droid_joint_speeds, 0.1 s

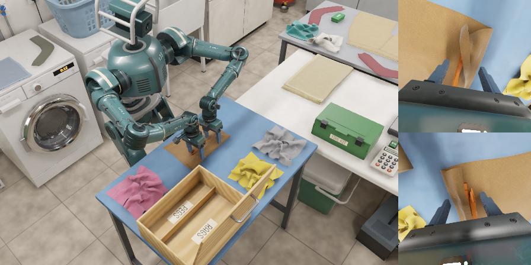R joints 88 17 -113 108 73 -69 8, 384 -21 834, 13 0 -99, -99 3 -13, 69. L joints 81 35 -106 117 65 -74 -3, 384 103 835, 14 -1 -99, 99 -1 14, 69. Torso joints 397. Base. Camera 1140 -798 2084, -48 51 -72, 75 66 -4

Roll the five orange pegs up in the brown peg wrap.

[-0.01, -0.01, 0.00, 0.08, -0.04, -0.02, 0.09, 0.37, -0.01, 0.02, -0.01, 0.10, -0.04, -0.03, 0.08, 0.37, 0.000, 0.000, 0.000, 0.00]
